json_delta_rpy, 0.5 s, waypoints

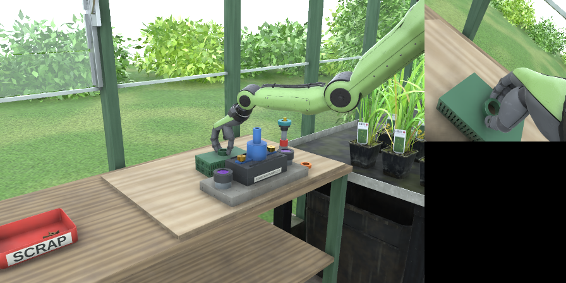R 673 -317 82, 0 0 -100, 93 -38 0, 32, tips 16 24 124, 24 72 125, 6 71 125, -10 41 57. Base. Camera 224 755 486, 40 -87 -31, -91 -41 -2

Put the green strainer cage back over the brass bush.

{"arm": {"position": {"x": -4.2, "y": 2.1, "z": 31.7}, "rotation": {"roll": 0.0, "pitch": 0.0, "yaw": -0.5}, "grip": 0.17, "thumb": {"thumb_x": 1.0, "thumb_y": 18.6, "thumb_z": -5.1}, "index": {"index_x": -1.5, "index_y": -10.0, "index_z": -2.0}, "middle": {"middle_x": -0.1, "middle_y": -10.1, "middle_z": -3.1}, "ring": {"ring_x": 0.0, "ring_y": 1.7, "ring_z": -1.5}}}
